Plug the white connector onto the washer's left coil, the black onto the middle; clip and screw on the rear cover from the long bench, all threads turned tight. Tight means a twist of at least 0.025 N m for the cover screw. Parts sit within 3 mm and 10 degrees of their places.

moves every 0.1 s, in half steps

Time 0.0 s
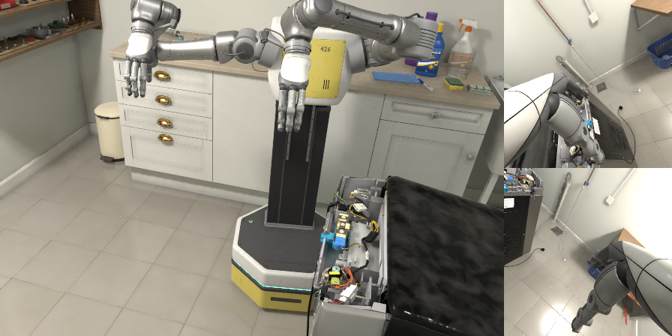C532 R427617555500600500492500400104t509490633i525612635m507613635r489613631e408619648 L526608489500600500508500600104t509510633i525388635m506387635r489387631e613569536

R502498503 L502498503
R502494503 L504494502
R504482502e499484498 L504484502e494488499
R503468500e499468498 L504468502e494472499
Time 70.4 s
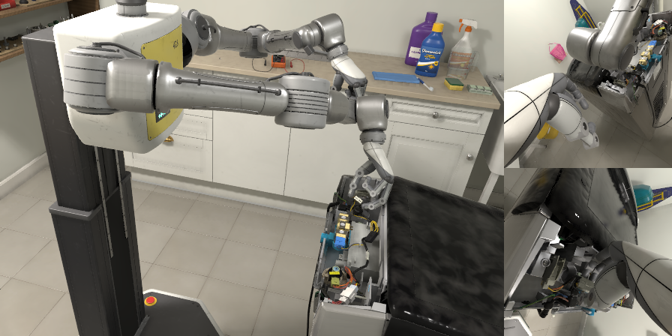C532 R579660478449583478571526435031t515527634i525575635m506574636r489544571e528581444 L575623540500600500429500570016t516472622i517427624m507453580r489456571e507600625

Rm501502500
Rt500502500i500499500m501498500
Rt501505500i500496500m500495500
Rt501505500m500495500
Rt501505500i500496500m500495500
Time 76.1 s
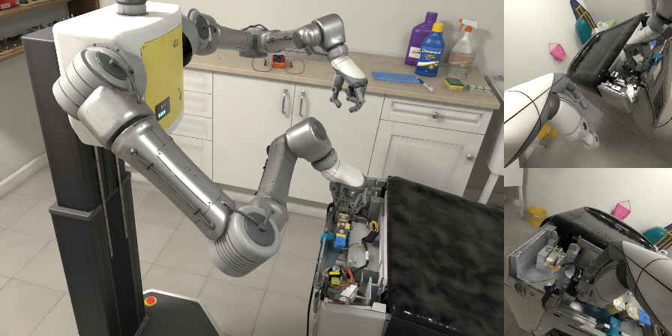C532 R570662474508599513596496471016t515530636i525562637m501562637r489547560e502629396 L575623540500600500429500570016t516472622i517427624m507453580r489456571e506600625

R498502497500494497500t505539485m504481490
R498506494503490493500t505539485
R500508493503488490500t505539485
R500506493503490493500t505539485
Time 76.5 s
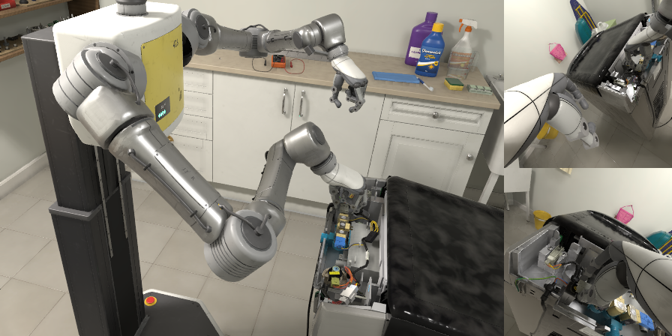C532 R570663473511598515597493477016t515530636i525561636m507562637r489547560e500630393 L575623540500600500429500570016t516472622i517427624m507453580r489456571e506600625

R498502497500494497500t505539485
Rt505539485
Rt505539485
R499498498t505539485
R498498497500502500500t506543482i497480491m499478488
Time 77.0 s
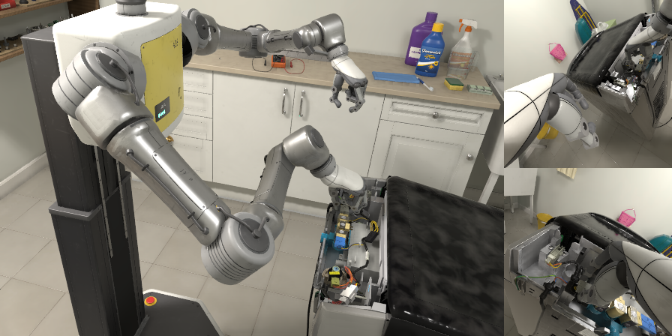C532 R570664473512598515597492479016t515530636i525561636m507562637r489547560e499630392 L575623540500600500429500570016t516472622i517427624m507453580r489456571e506600625

R498498497501506502500t506543482
R498500494502508503500t505539485i496482493m499480490
R497500492502510503500t505540485i494484493
R497498492t505540485
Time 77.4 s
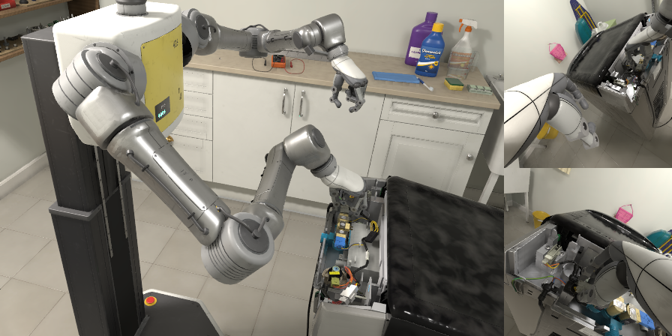C532 R570664472511598516596494474016t515530636i527561636m504562637r489547560e499630392 L575623540500600500429500570016t516472622i517427624m507453580r489456571e506600625

R496498491500504500500t505542483i495482492m501479489
R496498491t505540485i495483493m501480490
R496500491t506544482i494481492m500478488
R495500489t506547479i494479491m498476487
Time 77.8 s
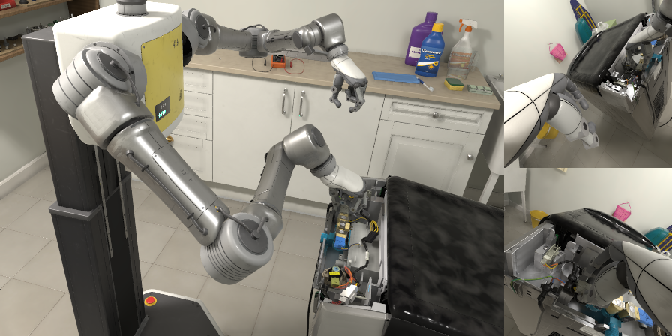C532 R570664472511598516596494472016t515530636i526561636m509562637r489547560e499631392 L575623541500600500429500570016t516472622i517427624m507453580r489456571e506600625

Rt507551476i495476489m496475485
R498500490498500501500t507550476m497474485
Rt507550476
R496500491t507550476
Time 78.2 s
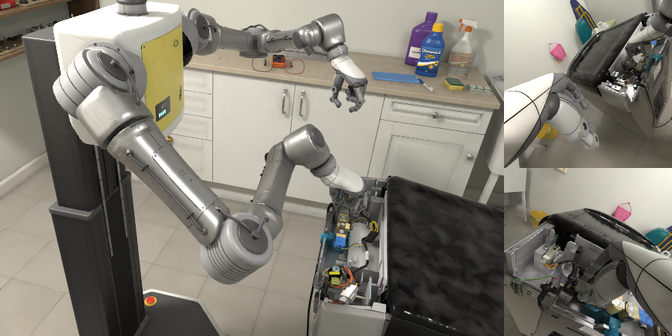C532 R570664472511598516596494473015t515531636i523562636m506562637r489547560e499631392 L575623541500600500429500570016t516472622i517427624m507453580r489456571e507600625

Rt507550476
R498500494t507550476
R499500496t507550476
R499502496t507550476
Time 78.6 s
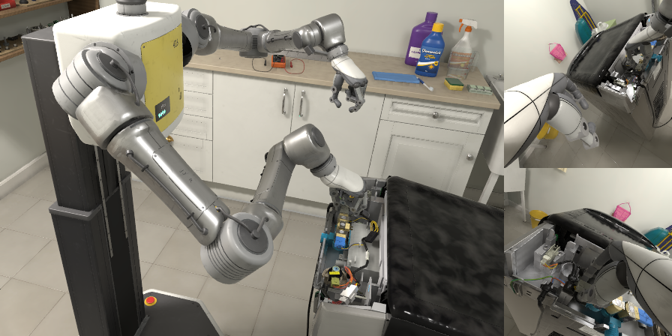C532 R570664472511598516596494472015t515530636i523561636m506562637r489547560e499631393 L575623540500600500429500570016t516472622i517427624m507453580r489456571e507600625

Rt507550476
R498502494t507550476
R497502492t507550476
R498502490t507550476
R496502488t507550476
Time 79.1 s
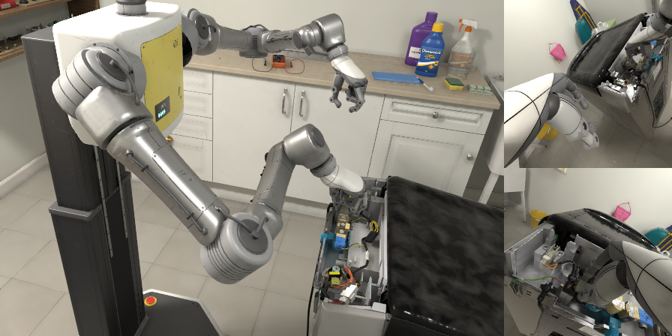C532 R570664472511598516596494472015t515530636i523561636m506562637r489547560e499631392 L575623540500600500429500570016t516472622i517427624m507453580r489456571e507600625

Rt507550476
Rt507550476
Rt507550476
Rt507550476
Rt507550476
R498500494t507550476
R498500497t507550476
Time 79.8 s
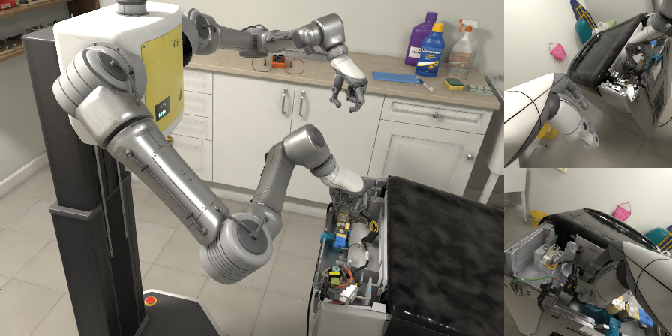C532 R570664472511598516596494472015t515530636i523561636m506562637r489547560e499631392 L575623540500600500429500570016t516472622i517427624m507453580r489456571e507600625

R496498498t507550476
Rt507550476
R498496497t507550476
Rt507550476
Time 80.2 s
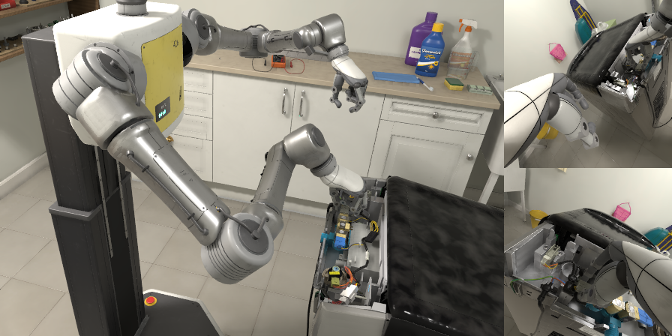C532 R570664472511598516596494472015t515530636i523561636m506562637r489547560e499631393 L575623540500600500429500570016t516472622i517427624m507453580r489456571e507600625

Rt507550476
R497496495t507550476
Rt507550476
Rt507550476
Rt507550476
R495498493t507550476
Rt507550476
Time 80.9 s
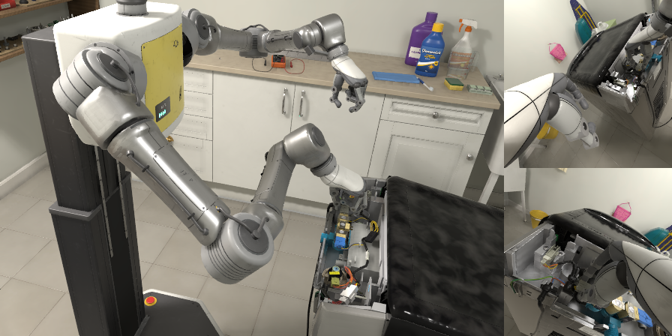C532 R570663472511598516596494472015t515531636i523562637m506562637r489547560e499631393 L575623540500600500429500570016t516472622i517427624m507453580r489456571e506600625

R496498491t507550476
R495498489t507550476
Rt507550476
Rt507550476
Rt507550476
Rt507550476
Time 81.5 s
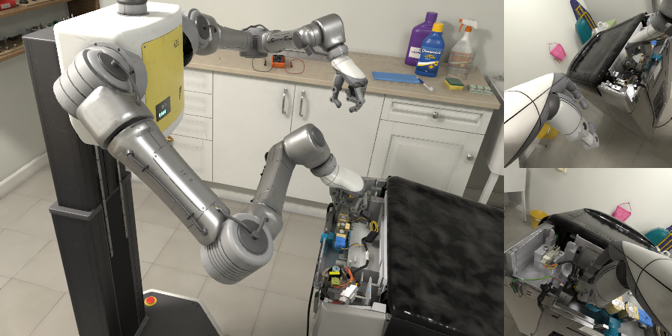C532 R570663472511598516596494473015t515531636i523562637m506562637r489547560e499631392 L575623541500600500429500570016t516472622i517427624m507453580r489456571e507600625

R495500493t507550476
R498500497t507550476e508492501
R499500498t507550476
R500502500t507550476
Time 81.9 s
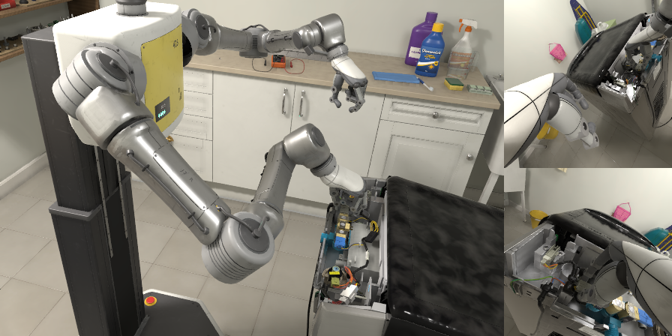C532 R570663472511598516596494472015t515530636i523561636m506562637r489547560e499630392 L575623540500600500429500570016t516472622i517427624m507453580r489456571e507600625

Rt507550476
R498504497t507550476
R498504494t507550476
R498504490t507550476
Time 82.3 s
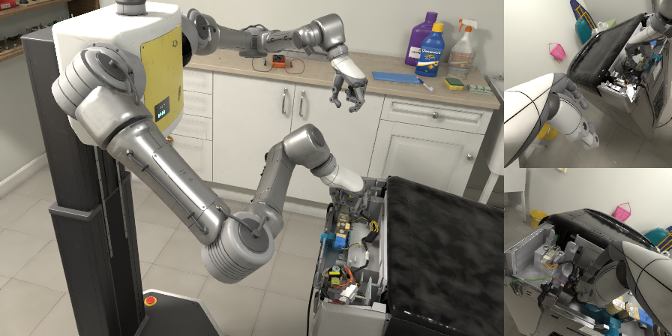C532 R570664472511598516596494473015t515530636i523561636m506562637r489547560e499630393 L575623540500600500429500570016t516472622i517427624m507453580r489456571e507600625

R496504488t507550476
Rt507550476
Rt507550476
Rt507550476
Rt507550476
Rt507550476
R498504494t507550476
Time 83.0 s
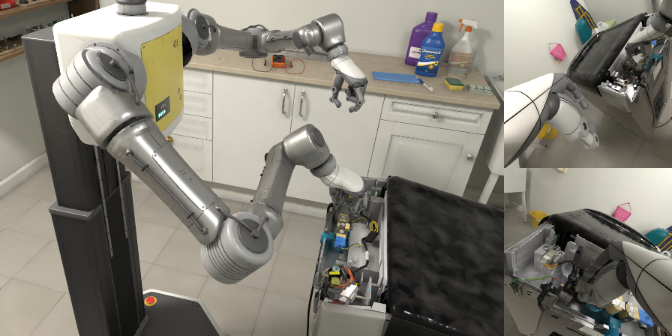C532 R570664472511598516596494473015t515530636i523561636m506562637r489547560e499630392 L575623541500600500429500570016t516472622i517427624m507453580r489456571e507600625

R499504498t507550476
R500504500t507550476
R500504500t507550476
Rt507550476
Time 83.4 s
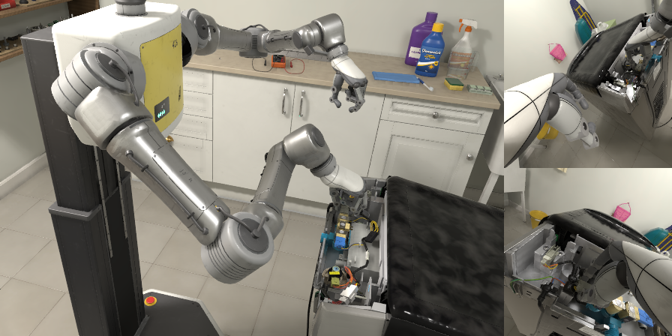C532 R570664472511598516596494472015t515530636i523561636m506562637r489547560e499630393 L575623540500600500429500570016t516472622i517427624m507453580r489456571e507600625

Rt507550476
Rt507550476
Rt507550476
Rt507550476
R498504497t507550476
Rt507550476
R498504494t507550476
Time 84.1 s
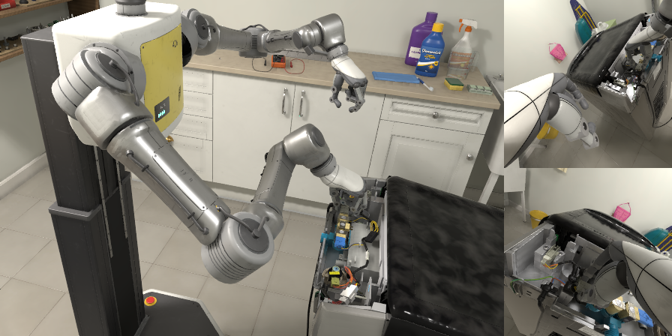C532 R570664472511598516596494473015t515530636i523561636m506562637r489547560e499630393 L575623540500600500429500570016t516472622i517427624m507453580r489456571e507600625

Rt507550476
Rt507550476
R498504494t507550476
Rt507550476
Rt507550476
Rt507550476
R499502498t507550476
R498502501t507550476
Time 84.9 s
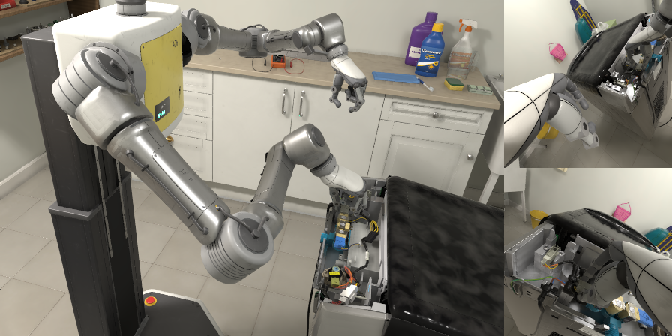C532 R570664472511598516596494472015t515530636i523561636m506562637r489547560e499631393 L575623540500600500429500570016t516472622i517427624m507453580r489456571e507600625

R500502503t507550476
R500500503t507550476
R500500503t507550476
Rt507550476
Rt507550476
Rt507550476
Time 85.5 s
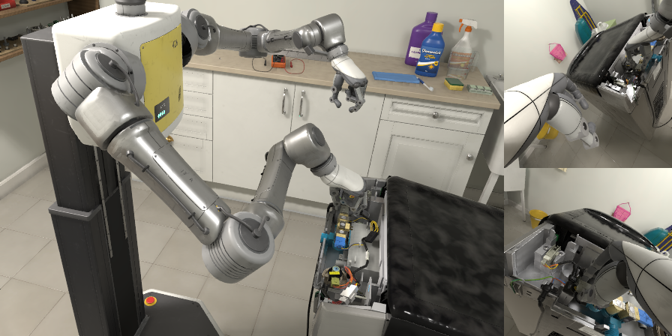C532 R570664472511598515596494472015t515530636i523561636m506562637r489547560e500631393 L575623540500600500429500570016t516472622i517427624m507453580r489456571e506600625

R497500500t508555471i497473487m498472483
R497500495t509556469i497472486
R496500491t509556469m498471482
R495498489t509557469
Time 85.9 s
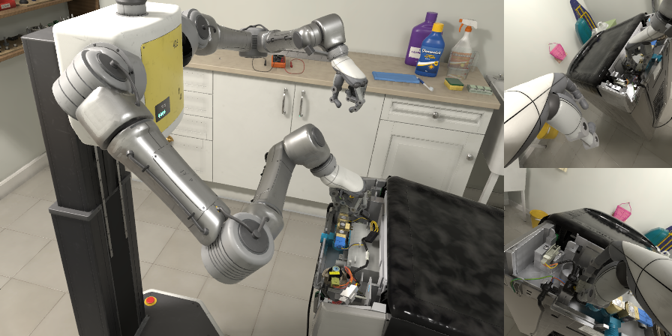C532 R570664472511598516596494473015t515530636i526561636m507562637r489547560e499631393 L575623541500600500429500570016t516472622i517427624m507453580r489456571e506600625

R495498486t509557469
R494500485t509557469m497470482
R494500485t509557469
Rt509557469
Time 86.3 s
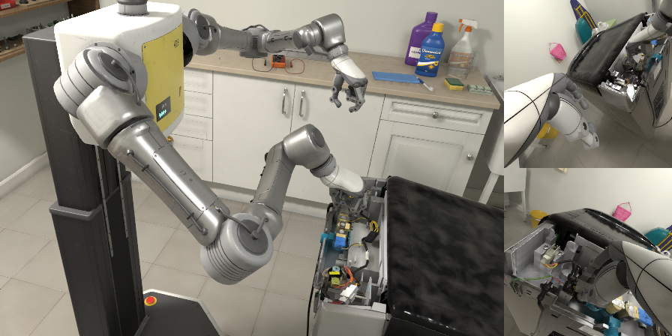C532 R569664472511598516596494473015t515531636i526561636m508562638r489547560e498631392 L575623541500600500429500570016t516472622i517427624m507453580r489456571e506600625

Rt509557469
Rt509557469
R494500485t509557469
R494500485498502501500t509557469
R496500483501504502500t509557469
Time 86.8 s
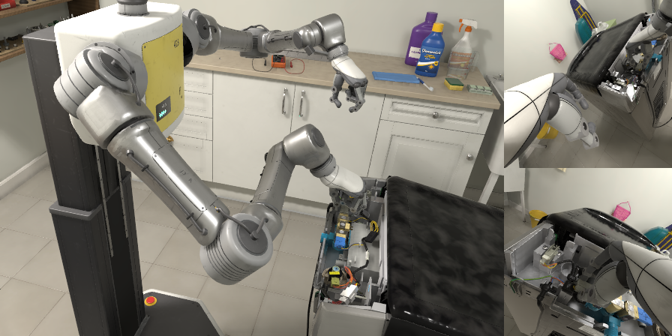C532 R569664471511598516596494471015t515531636i526561637m508562638r489547560e498631392 L575623541500600500429500570016t516472622i517427624m507453580r489456571e507600625

R496500483501508502500t509557469i493471486
R496498483501508502500t509557469
R496500483501510502500t509557469
R496500483501510502500t509557469
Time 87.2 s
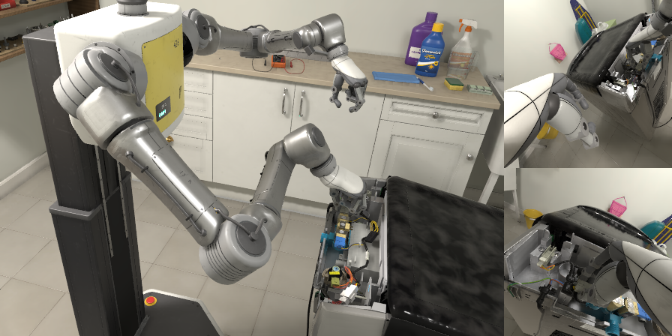C532 R569664471511598518594496465015t515531636i527561637m508563638r489547560e498632393 L575623541500600500429500570016t516472622i517427624m507453580r489456571e507600625

R496500483500508503500t509557469
R496500483500502503500t509557469e504492495
R495500482t509557469m496469481
R493500480498496501500t509557469
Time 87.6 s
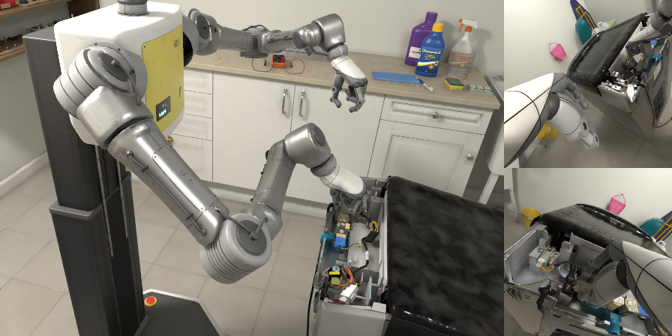C532 R570664471510598519593497464015t515531636i527561637m508563638r489547560e498632393 L575623541500600500429500570016t516472622i517427624m507453580r489456571e507600625

Rt509557469
Rt509557469
Rt509557469
Rt509557469
Rt509557469
R494500485t509557469
R495500489t509557469
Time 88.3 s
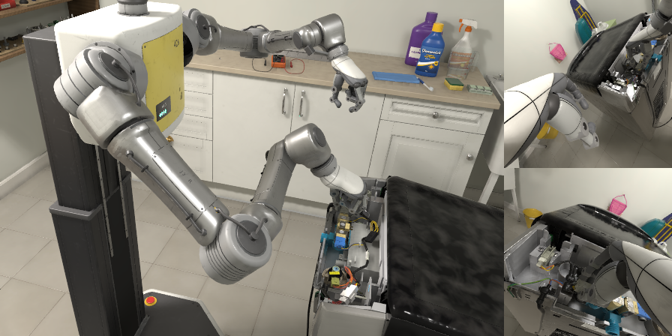C532 R569664471510598519594497465015t515531636i527561637m508563638r489547560e498632392 L575623541500600500429500570016t516472622i517427624m507453580r489456571e507600625

R495500493498498501500t509557469
R498500497t509557469
R498500501t509557469
R498500501t509557469
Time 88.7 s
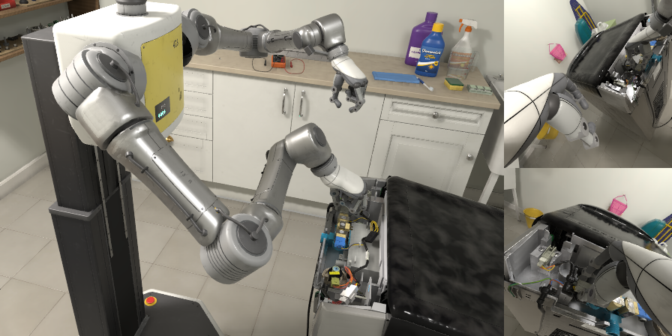C532 R570664471510598518594497466015t515531636i527561637m508563638r489547560e498632394 L575623540500600500429500570016t516472622i517427624m507453580r489456571e507600625

R498498504t509557469
R499498506t509557469
R500498507t508556471i493473487m496470483
Rt508556471
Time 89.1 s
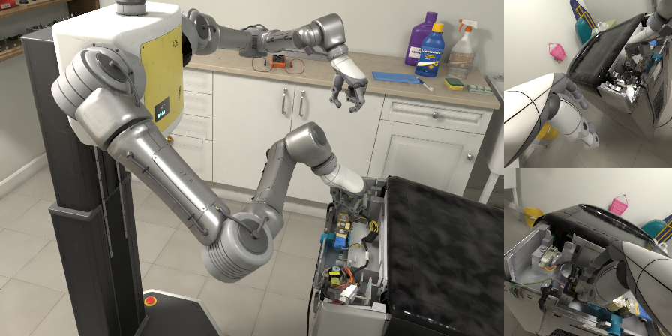C532 R570663472509598518594497466015t515530636i526561637m508562638r489547560e499632395 L575623540500600500429500570016t516472622i517427624m507453580r489456571e506600625

Rt509558469i493472486m496469482
R498500501t509558468m496469481
Rt509558469i493471486
Rt509558469 L493500497500498500500
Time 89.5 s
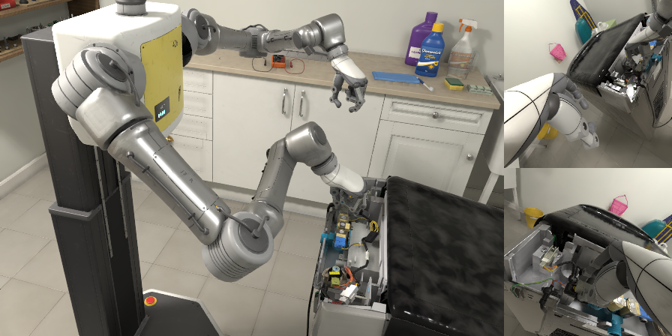C532 R570664472509598518594497466015t515530636i527560637m508562638r489547560e499632395 L575623540500600500429500570016t516472622i517427624m507453580r489456571e506600625

Rt509558469 L484508499498494504500
Rt508553474i493474488m497472484 L471518501491490509500
Rt506547480i494478490m497475486 L457530501488484514500
Rt506547480i494478490 L445542502484478519500
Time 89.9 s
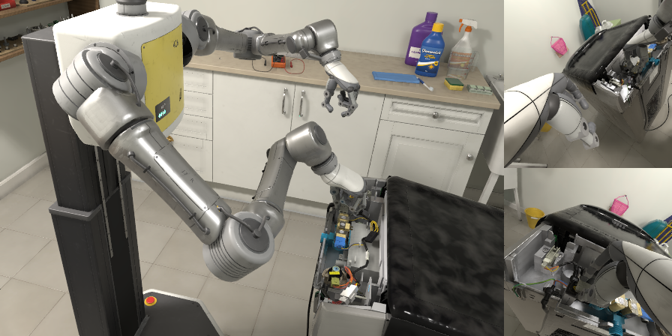C532 R570664473509598518594497466015t515530636i521562637m507561638r489547560e499632395 L568628540493599493422499563016t516472622i517427624m507453580r489456571e502602627

Rt507551476i496475488m497473484 L438548502482476520500
Rt506547480i501476490m498477487 L437550500480476521500
Rt507547480 L438548502480476521500
Rt507547480 L438548502480476521500e431546507
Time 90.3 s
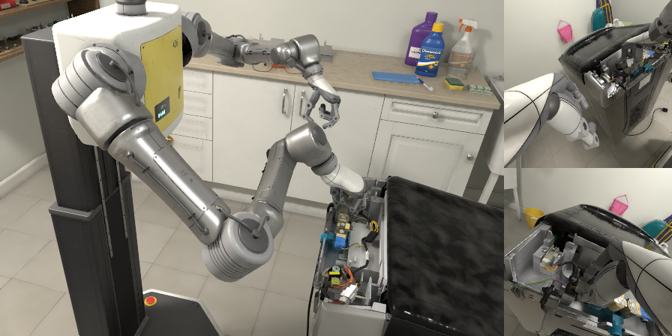C532 R570664473509598518594498466015t515529636i522561637m507561638r489547560e499632395 L555639540481595476413495549016t516472622i517427624m507453580r489456571e488610630

Rt507547480 L436550503480476521500e425550501
Rt507547480 L440548501483476521500
Rt507547480 L448546495483476521500
Rt507547480 L459542490482476520500
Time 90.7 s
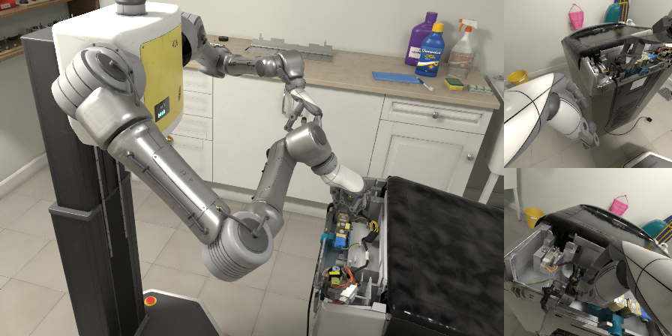C532 R570664473509598518594497466015t515530636i521561637m507561638r489547560e499632395 L543649539473587459407487534016t516472622i517427624m507453580r489456571e472620630

Rt506547480 L470540485480476521500
Rt507547480 L476538483482476523500
Rt507547480 L479536480482476523500
Rt507547480 L479534480482476520500
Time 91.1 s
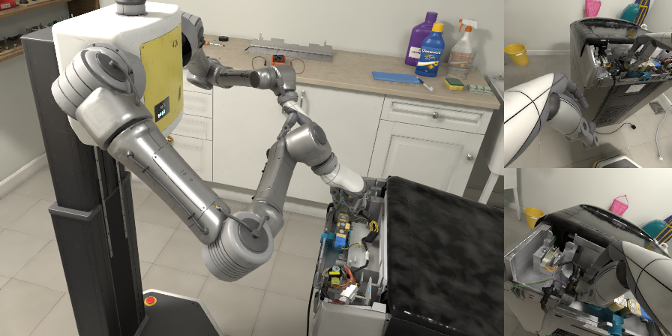C532 R570664473509598518594497466015t515529636i521561637m507561638r489547560e499632395 L539656535469575442405475519016t516472622i517427624m507453580r489456571e463629625

Rt507550478i499475489m498476486 L479536480482474520500
Rt508554474i499473487m498473484 L478536479480474521500
Rt507548479i498476489m498476486 L478536479480476521500
Rt507547480i495478490m498476487 L478536479482476520500
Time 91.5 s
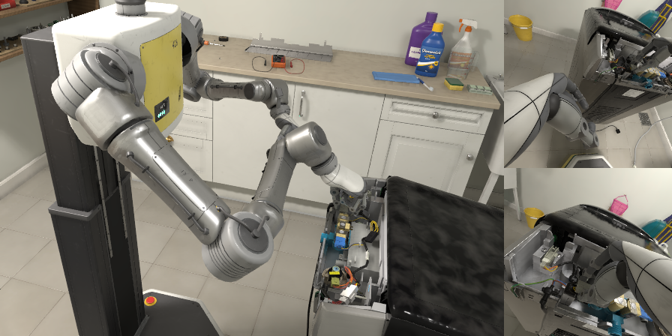C532 R570664473509598518594497466015t515529636i526560637m507561638r489547560e499632395 L534664530470561426408463507016t516472622i517427624m507453580r489456571e453638619

Rt507548480 L478536479482476520500
Rt507548480 L476536480480474521500
Rt507549479i490482492 L476536480482476520500
Rt507549479 L475536478482476520500
